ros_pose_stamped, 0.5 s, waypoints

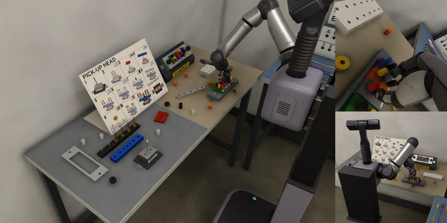R 412 -254 924, 0 -1 -100, -13 -99 1, 10, tips 12 23 105, 13 56 106, 6 35 60, -8 34 55. Base. Camera -48 1016 1833, 40 -64 -65, -85 -53 0
pose: {position: {x: 0.4121, y: -0.2538, z: 0.9241}, orientation: {x: 0.998, y: -0.065, z: 0.001, w: 0.005}}
gripper: {position: 0.0095}
thumb: {thumb_x: 0.0124, thumb_y: 0.0235, thumb_z: 0.1048}
index: {index_x: 0.0127, index_y: 0.0559, index_z: 0.1058}
middle: {middle_x: 0.0056, middle_y: 0.0352, middle_z: 0.0604}
ring: {ring_x: -0.0083, ring_y: 0.0335, ring_z: 0.0550}
base: {forward: 0.0000, left: 0.0000, turn_left: 0.000}

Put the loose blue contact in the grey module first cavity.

pose: {position: {x: 0.3524, y: -0.2738, z: 0.9263}, orientation: {x: 0.957, y: -0.290, z: 0.000, w: 0.002}}
gripper: {position: 0.0092}
thumb: {thumb_x: 0.0124, thumb_y: 0.0232, thumb_z: 0.1039}
index: {index_x: 0.0120, index_y: 0.0555, index_z: 0.1051}
middle: {middle_x: 0.0057, middle_y: 0.0362, middle_z: 0.0614}
ring: {ring_x: -0.0083, ring_y: 0.0336, ring_z: 0.0556}
base: {forward: -0.0001, left: -0.0001, turn_left: 0.000}
